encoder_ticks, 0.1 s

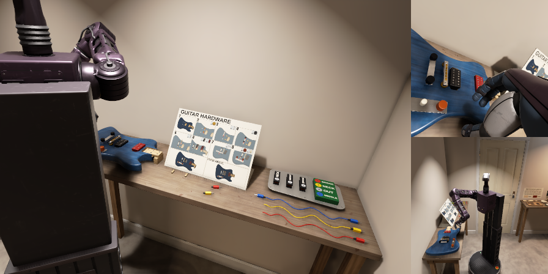R joints 112 -1 -133 110 94 -80 172, 410 -36 223, 0 0 -100, 34 -94 0, 35, tips 12 16 105, 20 63 106, 6 63 105, -8 34 55, -18 33 50. Torso joints 839. Base. Camera -662 -172 657, 83 -34 -44, -35 -93 7
3318,2035,540,3301,3115,1135,4004,35,12,16,105,20,63,106,6,63,105,-8,34,55,-18,33,50,839,0,0,2048

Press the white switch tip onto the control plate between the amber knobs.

3315,2032,541,3298,3115,1134,4005,35,13,15,105,20,63,106,6,63,105,-8,34,55,-17,33,49,839,0,0,2048
